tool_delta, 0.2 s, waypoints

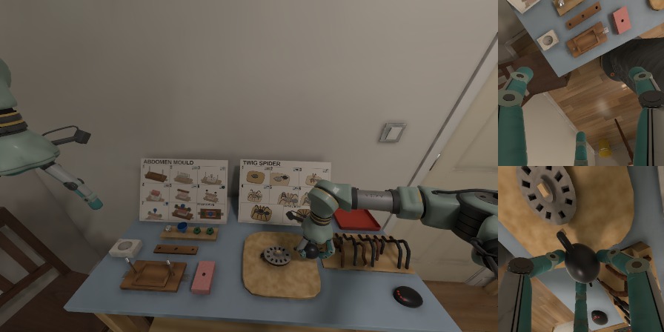R 216 538 355, 1 100 -1, 89 0 46, 51, tips 0 -34 146, 29 17 147, -29 17 147. L -395 235 256, 0 100 0, 100 0 -1, 142, tips 0 82 147, 71 -41 147, -71 -41 147. Base. Camera 630, 0 50 87, 100 0 0

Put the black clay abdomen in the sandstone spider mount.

R509492516500501502485t500505498i492495498m508496498 L500500500 B500500500
